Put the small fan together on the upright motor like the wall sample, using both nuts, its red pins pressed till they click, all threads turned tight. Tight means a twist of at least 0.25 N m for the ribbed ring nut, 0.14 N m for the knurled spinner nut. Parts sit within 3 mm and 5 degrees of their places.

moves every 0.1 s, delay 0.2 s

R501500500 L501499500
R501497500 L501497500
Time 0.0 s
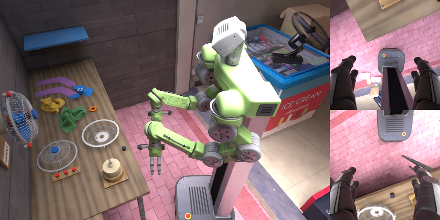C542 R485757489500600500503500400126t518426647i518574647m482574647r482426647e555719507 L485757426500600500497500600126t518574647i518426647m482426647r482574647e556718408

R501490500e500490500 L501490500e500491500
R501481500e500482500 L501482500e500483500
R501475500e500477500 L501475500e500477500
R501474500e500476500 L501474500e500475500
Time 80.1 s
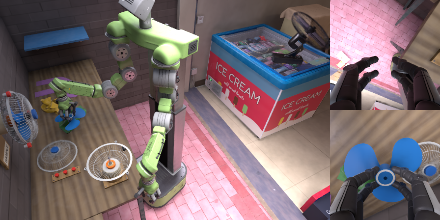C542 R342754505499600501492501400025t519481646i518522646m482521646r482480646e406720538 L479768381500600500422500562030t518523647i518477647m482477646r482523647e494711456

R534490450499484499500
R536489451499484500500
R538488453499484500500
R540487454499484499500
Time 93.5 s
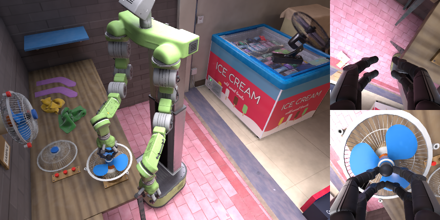C542 R421752433500600500400500492023t518483647i518522646m482505642r482494642e427699510 L479767381500600500422500562030t518523647i518477647m482477646r482523647e494712456

R508500500500547500500
R508500498500557500500
R507500496500558500500
R506500495500558500500
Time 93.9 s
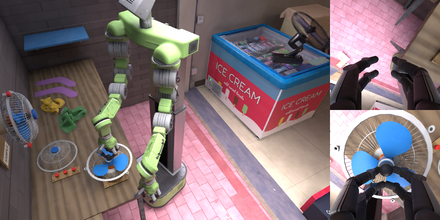C542 R423752432500600500410500543023t518483647i518522646m482505642r482494642e428702509 L479768381500600500422500562030t518523647i518477647m482477646r482523647e494712456

R504500494500558500500
R502500493500558499500
R500500493500557500500
R498500494500557500500
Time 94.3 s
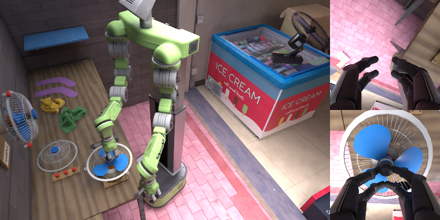C542 R425753429500600500473500596023t518483647i518522646m482505642r482494642e428705505 L479768381500600500422500562030t518523647i518477647m482477646r482523647e494712456

R496500494500558500500
R494500495500559500500
R493500496500558500500
R492500498500558500500
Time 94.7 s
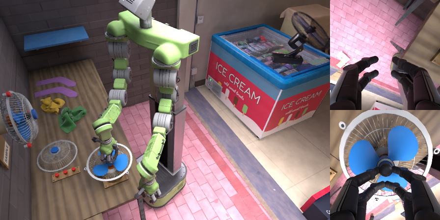C542 R424753425500600500553500585023t517483647i518521646m482505642r482494642e428707501 L479768381500600500422500562030t518523647i518477647m482477646r482523647e494712456

R491500500500557500500
R490500502500557500500t501518493i499474490
R490500504500558500500i499474490
R491500506500558500500i499474490
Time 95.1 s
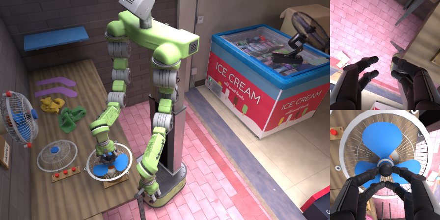C542 R420753424500600500598500518023t517483647i518522646m482505642r482494642e426710498 L479768381500600501422500562030t518523647i518477647m482477646r482523647e494712457

R492500508500558500500i499474490
R493500509500558500500i498474490
R494500511500558500500i498474490
R496500512500557500500i498474490
